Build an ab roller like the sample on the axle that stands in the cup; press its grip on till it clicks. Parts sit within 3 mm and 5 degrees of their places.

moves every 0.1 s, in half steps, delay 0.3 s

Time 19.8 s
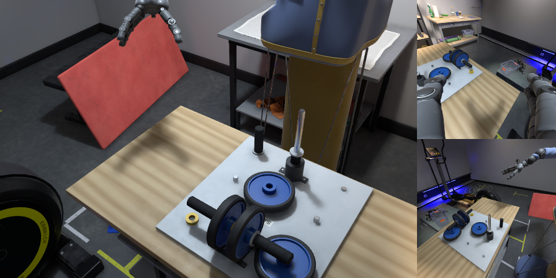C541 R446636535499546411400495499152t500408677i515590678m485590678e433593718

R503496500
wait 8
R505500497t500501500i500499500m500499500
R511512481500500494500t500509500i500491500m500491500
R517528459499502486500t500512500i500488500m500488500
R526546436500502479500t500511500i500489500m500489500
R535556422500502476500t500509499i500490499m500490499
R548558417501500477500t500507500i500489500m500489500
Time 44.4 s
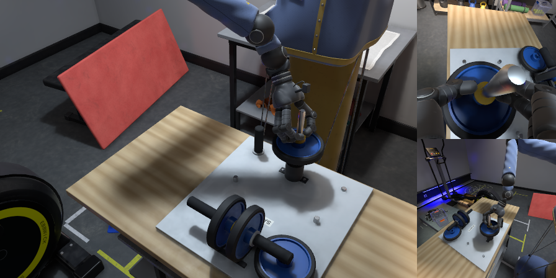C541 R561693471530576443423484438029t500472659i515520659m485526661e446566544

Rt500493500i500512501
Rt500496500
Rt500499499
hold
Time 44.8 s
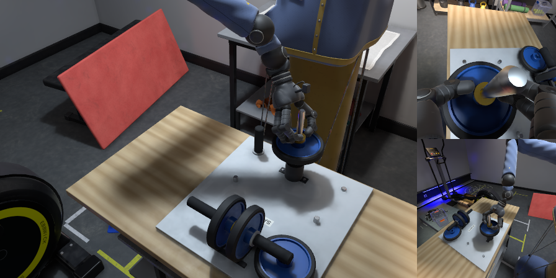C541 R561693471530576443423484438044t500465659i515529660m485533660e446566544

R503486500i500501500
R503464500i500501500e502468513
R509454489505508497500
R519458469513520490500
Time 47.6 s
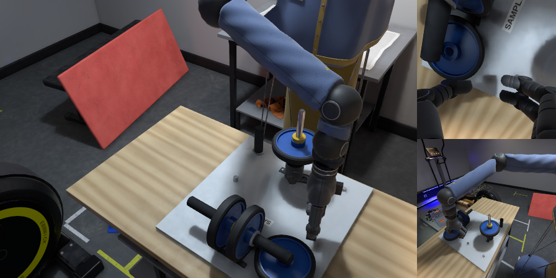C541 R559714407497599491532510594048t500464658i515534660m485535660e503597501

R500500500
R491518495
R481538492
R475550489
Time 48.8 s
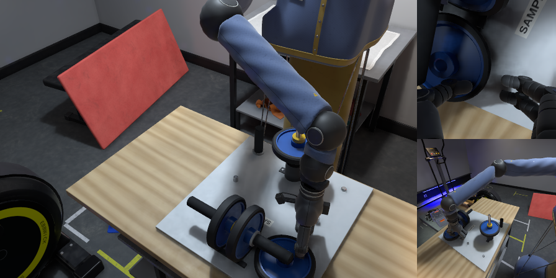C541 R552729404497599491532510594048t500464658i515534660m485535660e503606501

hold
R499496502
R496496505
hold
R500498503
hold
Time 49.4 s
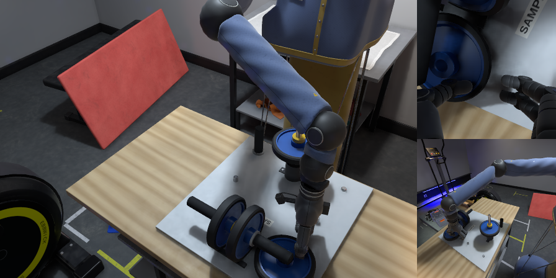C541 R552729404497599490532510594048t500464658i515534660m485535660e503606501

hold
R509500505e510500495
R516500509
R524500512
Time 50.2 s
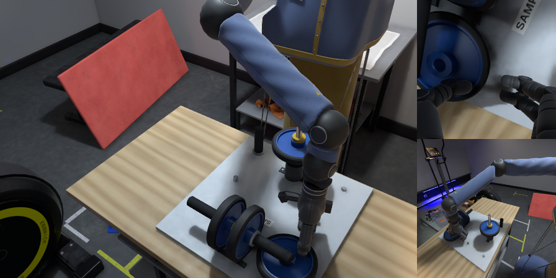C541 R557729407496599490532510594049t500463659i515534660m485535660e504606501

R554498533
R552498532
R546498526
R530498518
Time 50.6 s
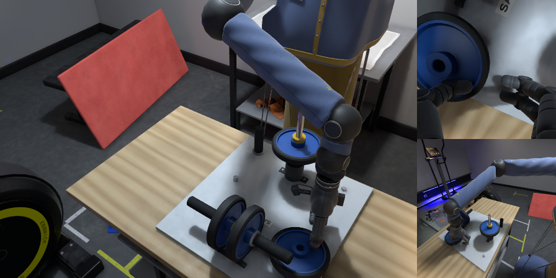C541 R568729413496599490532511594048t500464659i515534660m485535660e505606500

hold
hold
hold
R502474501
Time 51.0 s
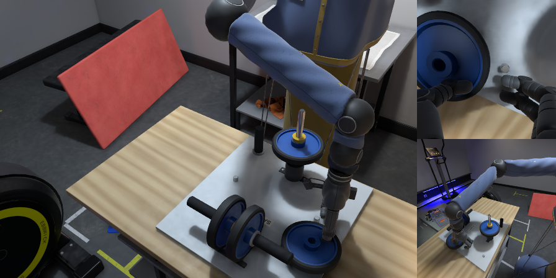C541 R573729416496599490532510594048t500464659i515534660m485535660e507606500

R502452501499498502500
R500452500498486506500
R499470502497474513500
R498478499496466517500
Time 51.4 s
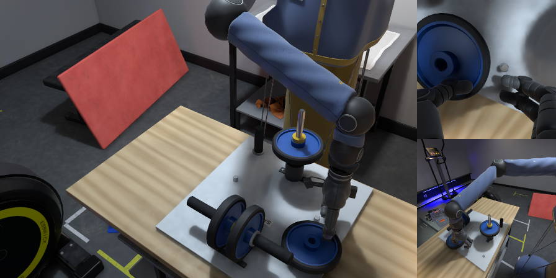C541 R572725416496599490532511594048t500464659i515534660m485535660e507603500

R498480499496464517500
R495482496494464516500e521462497
R495482496494464516500e520462499
R494482498494464516500
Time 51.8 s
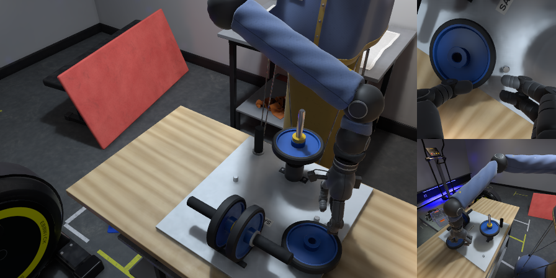C541 R572720415489598485509516598048t500464659i515534660m485535660e510596499

R494484498496466517500
R493482496494466519500
R494484495493464518500e503490500
R492486493494464516500e487504502
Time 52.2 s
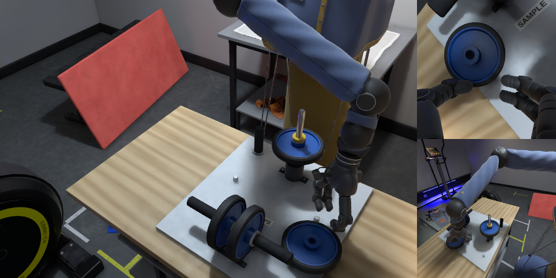C541 R570717414482596478481519596048t500464659i515534660m485535660e513588499

R491488495494464516500e487502502
R490488494494464516500e490498502
R491488495494464516500e479510503
R492490493496466517500e485508503
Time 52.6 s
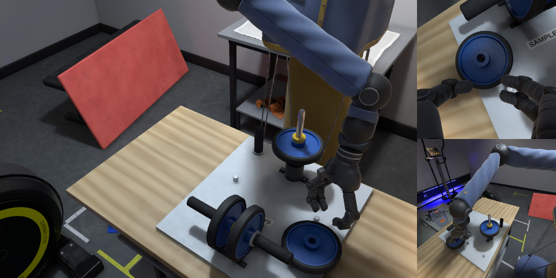C541 R568714412478592468455519587048t500464659i515534660m485535660e513585500

R491490492494466516500e489492504
R489490491493466518500e493482505
R488492492493464518500e486484507
R489492491494464516500e471508506
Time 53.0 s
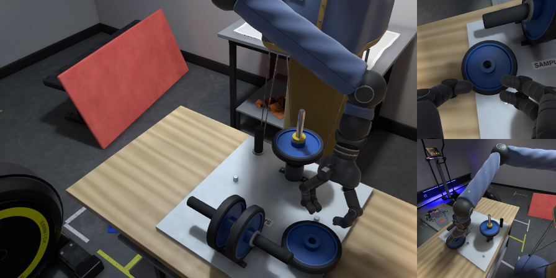C541 R566712410476588459432515572048t500464659i515534660m485535660e510584501

R488494490494464516500e465514507
R488496490494466516500e472504508
R488496490494466516500
R489496491494464516500e471496509
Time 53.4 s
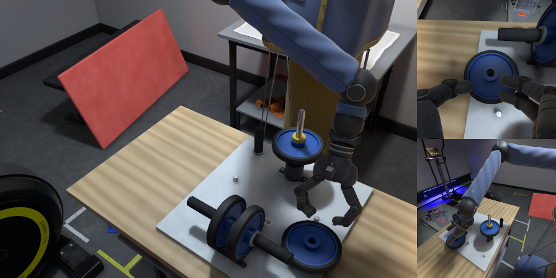C541 R564711407478583449414508551048t500464659i515534660m485535660e505583502

R489498491494464516500e457518510
R488502492494464516500e456518512
R487504491494464516500e465502513
R486502488494466516500
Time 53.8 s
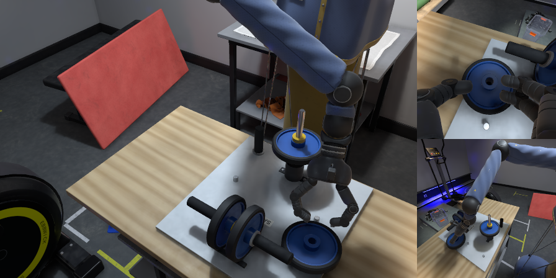C541 R561711404483578440403497524048t500464659i515534660m485535660e500582504

R488504490494472513500
R494502495496482507500
R498500499
hold
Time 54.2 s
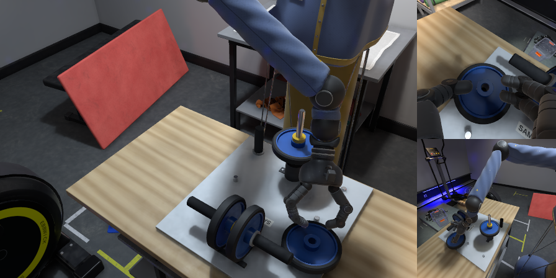C541 R559712402488575434401488504048t500464659i515534660m485535660e495580506

hold
R502518494e487544497
R502536489e480572496
R499548486e491570492
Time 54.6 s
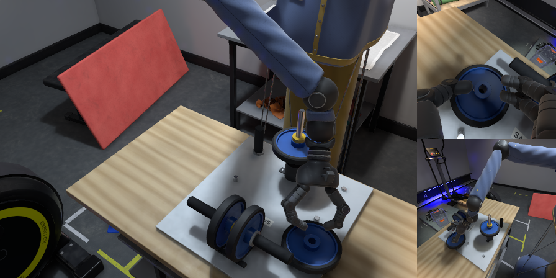C541 R558712401490574434401487501048t500464659i515534660m485535660e494580507

R499544486500500500500e502552491
R503536490
R504526495
R501514498
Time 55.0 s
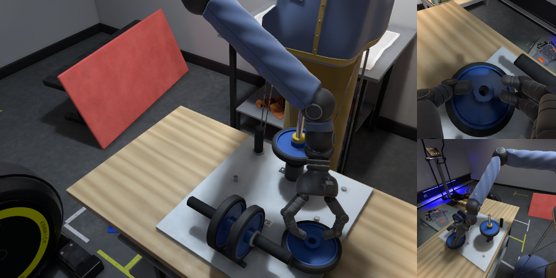C541 R558721399490574434401487501048t500464659i515534660m485535660e492592506

hold
hold
hold
Rt500508500i500492500m500491500
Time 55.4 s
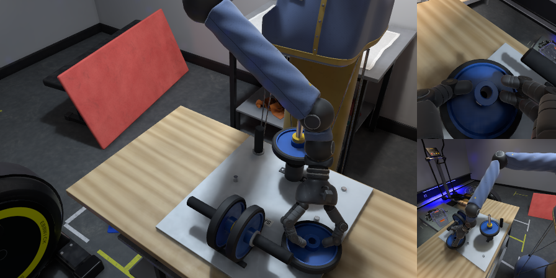C541 R558725398490574434401487501048t500464659i515534660m485535660e493595505

Rt500501501i500499500m500498500
Rt500504499i500496499m500496499
Rt500500499i500495500m500501500
Rt500501500i500495500
Ri500495500
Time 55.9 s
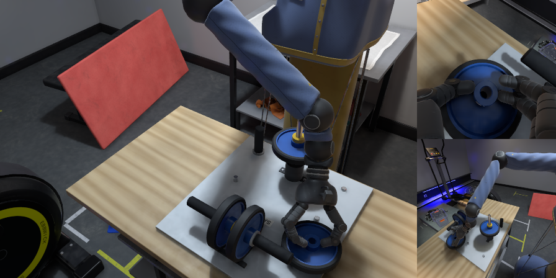C541 R558725398490574434401487501041t500467659i515531660m485531660e493595505

Rt500504499i500499499m500497499
Rt500508497i500496498m500493498
Rt500511496i500494497m500490497
Rt500507497i500496498m500492497
R506486500t500507498i500497499m500491497
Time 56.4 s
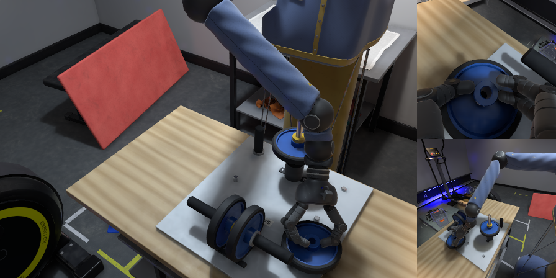C541 R558725398490574434401487501036t500469658i515526660m485531660e493595505

R511466496t500507498i500498500m500490497
R515452505m500489497
R515448523t500508496i500498499m500488496
R516442543t500509496i500497499m500487495
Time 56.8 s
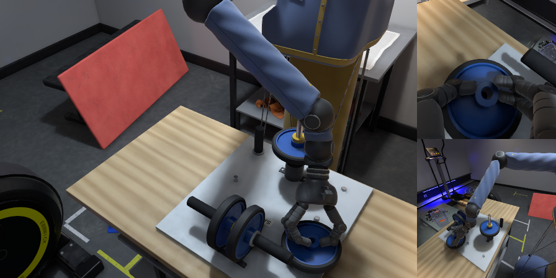C541 R558724397490574434401487501031t500472658i515521657m485531660e493593505

R514428560t500510496m500486495
R514420570t500511496i500497499m500485495
R514412573i500498500
R512410571
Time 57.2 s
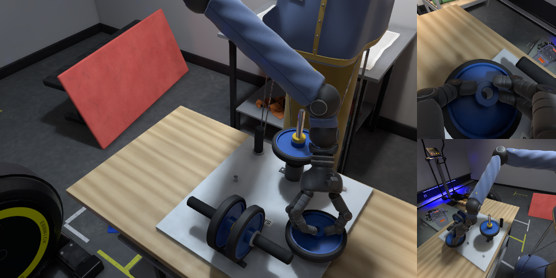C541 R561713403490574434401487501029t500473658i515518657m485531660e491584507

R511408567t500508497i500500501m500486496
R509408563t500507498i500502501m500487496
R505406562t500506498m500488496e490426531
R502402562t500504498i500503501m500489496e488422535
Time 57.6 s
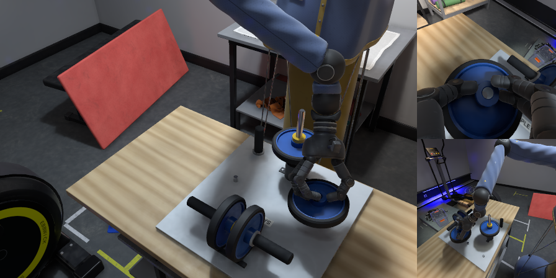C541 R564695418490574433401487501028t500474658i515516656m485532661e487570512

R500400561t500504498i500503501e485424539
R495404561t500503498m500490496e481430544
R491406563t500504499m500490496e477430549
R487416573t500505498m500488496e475434550
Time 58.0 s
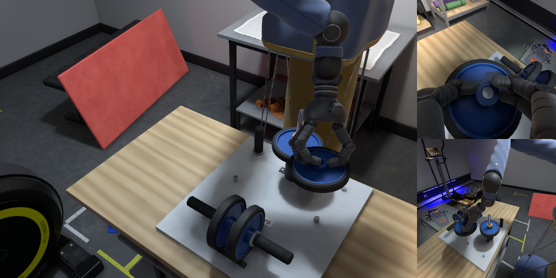C541 R564675431490574433401487501029t500473658i515518657m485532661e484554520

R485432585t500507498i500499500m500488496e474440552
R486454596t500508497i500498500m500488496e477452546
R491478606e484462537
R496494600t500508497e495472525
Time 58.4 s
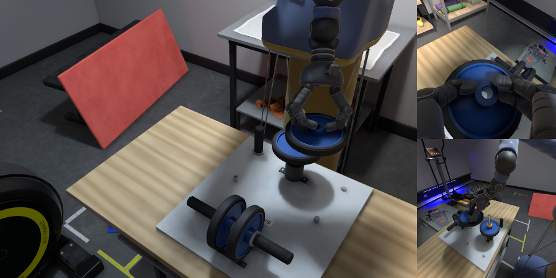C541 R561656447490574433401487501031t500472659i515520658m485531661e479539530

R501504585e501482514
R504504556t500507498e502490507
R503504527t500506498i500501500m500489496e500498503
R502502507
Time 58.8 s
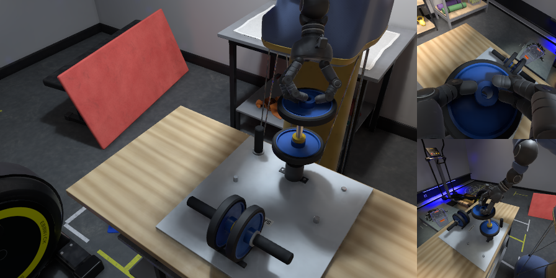C541 R559653465490574433401487501029t500473659i515518658m485531661e478532536

Rm500490496
Rt500505498i500501500
hold
hold
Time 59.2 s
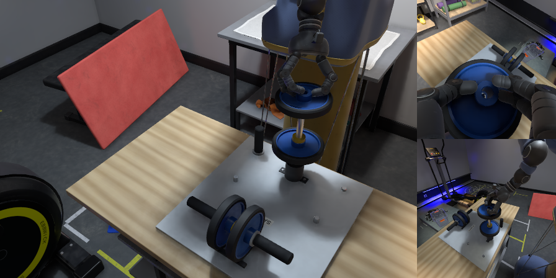C541 R559654471490574434401487501030t500473659i515519658m485531661e479531537

R507496501t500506498m500489496
hold
R506498502
hold
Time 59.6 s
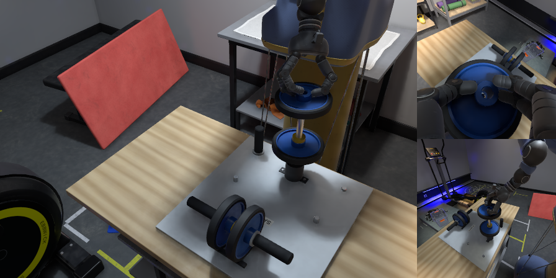C541 R559654471490574434401487501030t500472659i515520658m485531661e479531536

Rt500507497
R503498500
R506506500502500501500
R506516500502500504500
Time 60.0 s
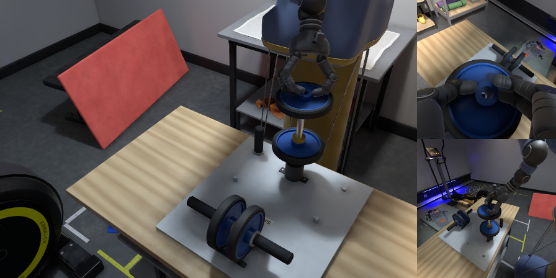C541 R559654471490574434401487501031t500472659i515520658m485531661e480531536

R506524500i500499500m500488495
R504526501
R504536501
R503548503
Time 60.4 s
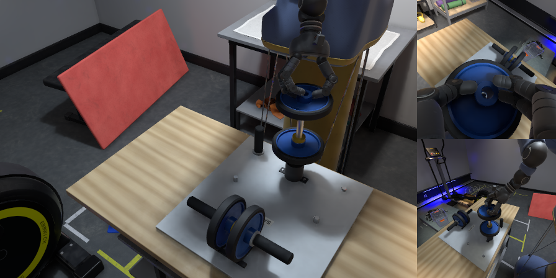C541 R559657471488575434401485501030t500472659i515520658m485531661e482532534

R504560501e507546467
R504566501e507550464
R504564501e505550467
R503556503
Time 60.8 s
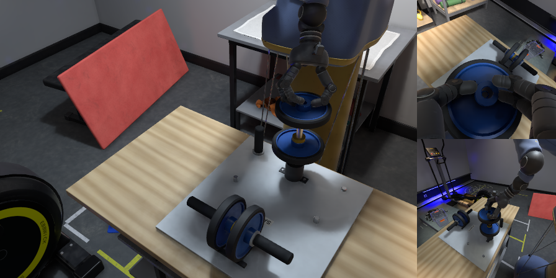C541 R560666471488575434401485501030t500472659i515519658m485531661e483539528

R502540501
R502526501
R504512501
hold
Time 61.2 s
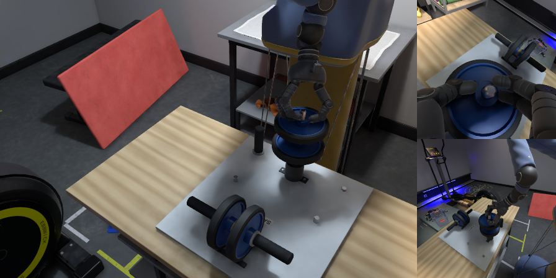C541 R560679471488575434401485501030t500472659i515519658m485531661e485548522

hold
hold
hold
hold
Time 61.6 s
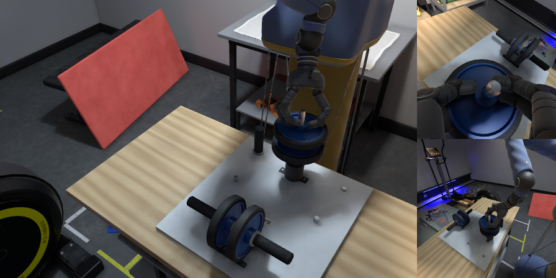C541 R560682471488575434401485501030t500472659i515519658m485531660e485550521

hold
R502498501
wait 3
Rt500503499m500494498
Rt500499500m500499500
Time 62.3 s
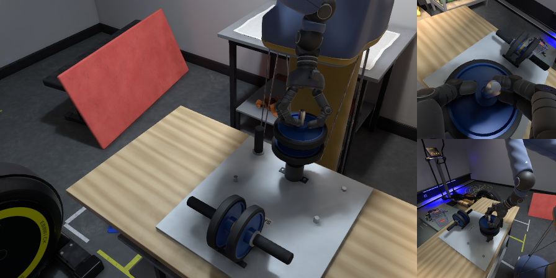C541 R559682471488575434401486501030t500472659i515519658m485531660e485550521

Rt500498500i500502500m500501500
Rt500497500i500503500m500503500
R503500500t500497500i500505500m500504500
Rt500493500i500512501m500507506
Ri500512501m500504504
Rt500496500i500510502m500500499
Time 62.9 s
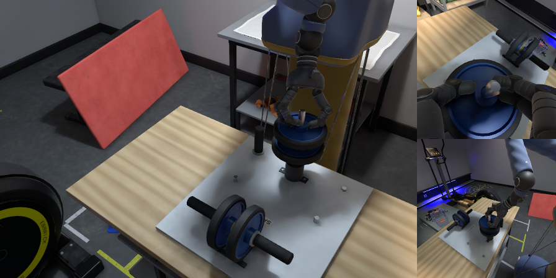C541 R559682471488575434401486501035t500469659i515521658m485533661e485550521

R504484501m500496495
R504462501
R500436503500498500500
R492414506503492500500i500501500e437452564
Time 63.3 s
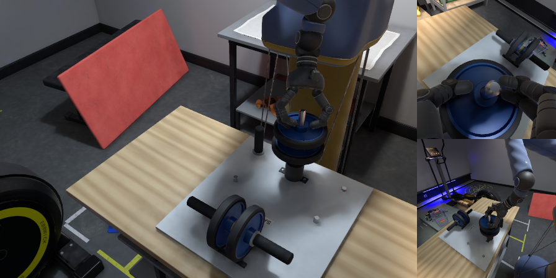C541 R559682470488575434401486501048t500464659i515533660m485537663e485549521

R475412513507486498500e400460588
R455428522508482497500e373482605
R437462533508482497500e366500609
R428498538508480497500e365526608
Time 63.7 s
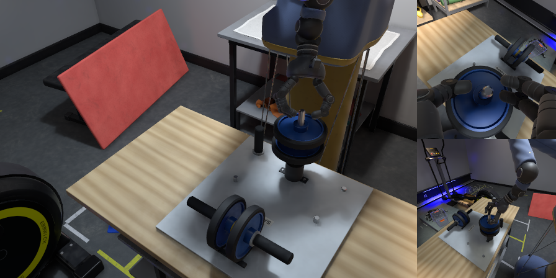C541 R558668471491575435401486497048t500463659i515534660m485534660e475540533

R429528542508480497500e363558601
R434552543510480495500e367588594
R441568547511478496500
R450576549510478498500
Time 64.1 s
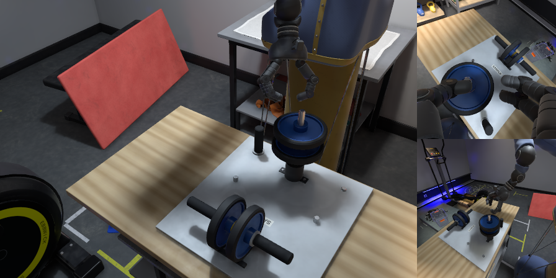C541 R545663478501579439402488483048t500463659i515534660m485534660e449543554

R463582552508478497500
R474586554510478495500e425602575
R485584558511478496500
R496580560510480495500
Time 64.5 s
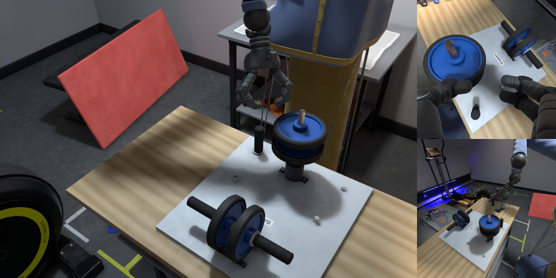C541 R533677488512583445406492468048t500463659i515534660m485534660e428564570

R505572562508482497500
R511558557507486498500
R512536542504490498500
R509516521
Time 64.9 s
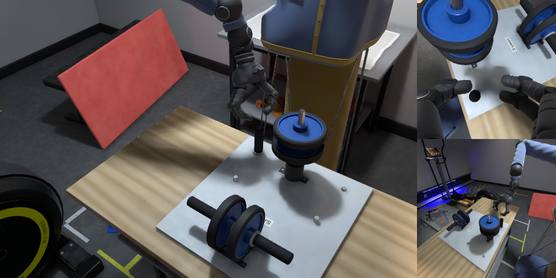C541 R530695501523586454411498454048t500463659i515534660m485534660e418581581

hold
hold
R503498500
Re499496504
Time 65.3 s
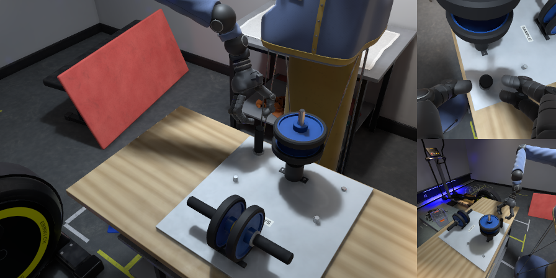C541 R532702508526586457414500448048t500463659i515534660m485534660e416587583

hold
hold
R507522495
R512540489
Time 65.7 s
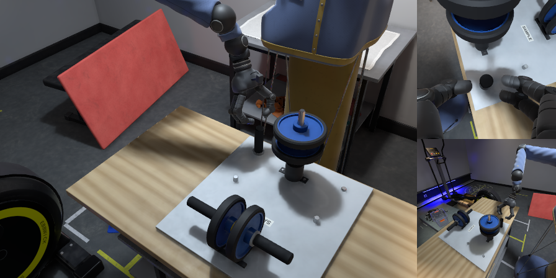C541 R532702508526586457414500448048t500463659i515534660m485534660e416585583

R513552488
R512550489
R509544492
R508536497e500530497
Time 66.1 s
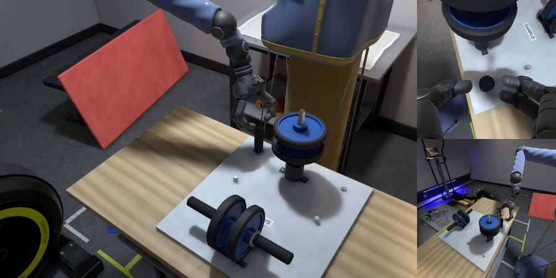C541 R533709506526587457414500448048t500463659i515534660m485534660e417592579

R504530498e498524499
R504524498e496526502
R503512500
hold
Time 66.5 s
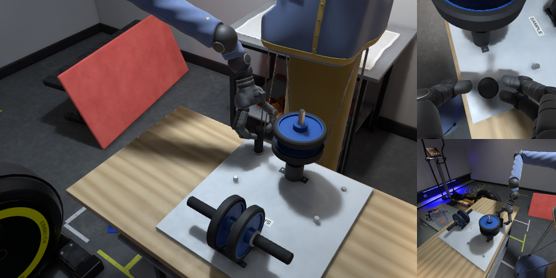C541 R534718505526587457414500448048t500463659i515534660m485534660e418599577

hold
R503498500
Rt500504500i500496500m500496500
Rt500505500i500495500m500495500
